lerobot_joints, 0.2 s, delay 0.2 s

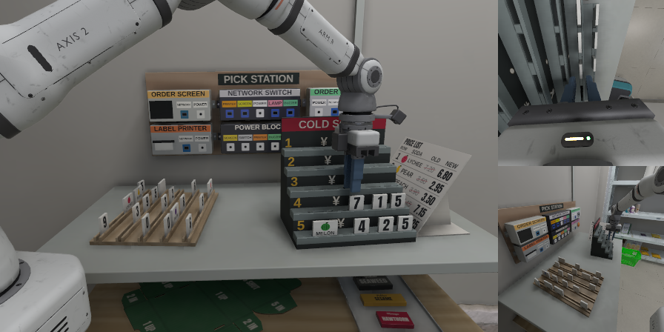R joints 51 50 70 0 61 22, 482 -520 123, 0 0 -100, -95 -30 0, 19. Torso joints 494. Camera -226 -404 337, 96 15 -24, 15 -99 -1
{"j1.pos": 51.0, "j2.pos": 49.6, "j3.pos": 69.7, "j4.pos": 0.1, "j5.pos": 61.0, "j6.pos": 21.6, "grip.pos": 17, "t1.pos": 494.0}

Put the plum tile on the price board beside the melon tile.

{"j1.pos": 46.9, "j2.pos": 38.0, "j3.pos": 89.3, "j4.pos": 0.0, "j5.pos": 52.9, "j6.pos": 9.0, "grip.pos": 17, "t1.pos": 494.0}
